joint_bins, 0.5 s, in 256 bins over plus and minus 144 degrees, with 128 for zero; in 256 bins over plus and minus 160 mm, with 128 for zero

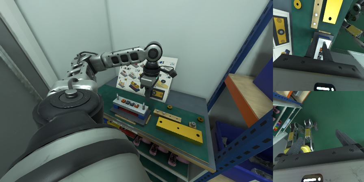R joints 150 89 -106 143 -52 114 -118, 200 -299 1053, 0 0 -100, 0 -100 0, 110. L joints 78 83 -64 125 97 -103 -17, 325 341 969, 0 0 -100, -86 -51 0, 26. Torso joints 361. Base. Head 58 35. Camera 86 75 1251, 43 69 -58, 85 -53 0

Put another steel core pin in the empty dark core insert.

128 128 128 128 128 128 128 255 125 114 120 120 119 134 133 61 128 128 128 128 128 128
